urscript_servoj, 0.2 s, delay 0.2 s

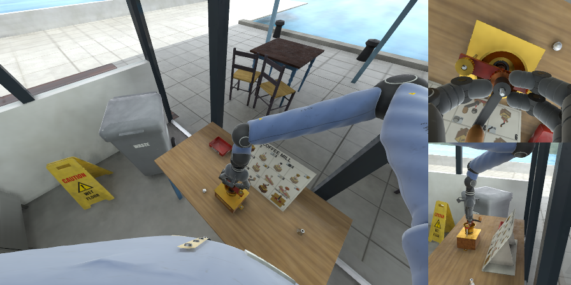R joints 87 16 -116 123 -68 -17 114, 492 22 189, 0 1 -100, 18 98 1, 18, tips 0 -20 159, 15 21 160, -15 20 160. Torso joints 904. Camera 131 18 955, 61 19 -77, 29 -96 0
servoj([1.5235, 0.2751, -2.0274, 2.1395, -1.1798, -0.2895, 1.9981])
rq_move(224)
set_thumb([0.000, -0.020, 0.159])
set_index([0.015, 0.021, 0.160])
set_middle([-0.015, 0.020, 0.160])
set_torso([0.904])

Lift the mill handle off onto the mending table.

rq_move(237)
set_thumb([0.000, -0.021, 0.159])
set_index([0.015, 0.013, 0.160])
set_middle([-0.015, 0.013, 0.160])
